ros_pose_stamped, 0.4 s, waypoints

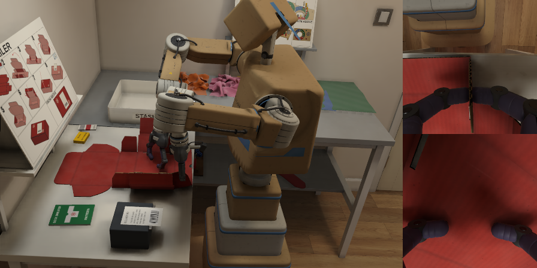R 386 -32 801, 16 9 -98, -51 86 0, 44, tips 0 -31 129, 0 30 129. L 277 115 856, -11 -4 -99, -1 100 -4, 0, tips 0 8 129, 0 -6 130. Base. Camera 298 1190 1680, -6 -85 -52, -100 3 6
right_pose: {position: {x: 0.3860, y: -0.0320, z: 0.8009}, orientation: {x: -0.262, y: 0.961, z: 0.023, w: 0.088}}
right_gripper: {position: 0.0442}
right_thumb: {thumb_x: 0.0000, thumb_y: -0.0305, thumb_z: 0.1292}
right_index: {index_x: 0.0000, index_y: 0.0303, index_z: 0.1291}
left_pose: {position: {x: 0.2775, y: 0.1148, z: 0.8563}, orientation: {x: 0.004, y: -0.998, z: 0.021, w: 0.055}}
left_gripper: {position: 0.0000}
left_thumb: {thumb_x: 0.0000, thumb_y: 0.0082, thumb_z: 0.1294}
left_index: {index_x: 0.0000, index_y: -0.0061, index_z: 0.1300}
base: {forward: 0.0000, left: 0.0000, turn_left: 0.000}

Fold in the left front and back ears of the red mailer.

right_pose: {position: {x: 0.3847, y: -0.0328, z: 0.7878}, orientation: {x: -0.262, y: 0.961, z: 0.023, w: 0.086}}
right_gripper: {position: 0.0487}
right_thumb: {thumb_x: 0.0000, thumb_y: -0.0316, thumb_z: 0.1344}
right_index: {index_x: 0.0000, index_y: 0.0330, index_z: 0.1366}
left_pose: {position: {x: 0.2911, y: 0.1159, z: 0.8606}, orientation: {x: 0.005, y: -0.998, z: 0.008, w: 0.054}}
left_thumb: {thumb_x: 0.0000, thumb_y: -0.0047, thumb_z: 0.1204}
left_index: {index_x: 0.0000, index_y: 0.0148, index_z: 0.1149}
base: {forward: 0.0001, left: 0.0000, turn_left: 0.000}
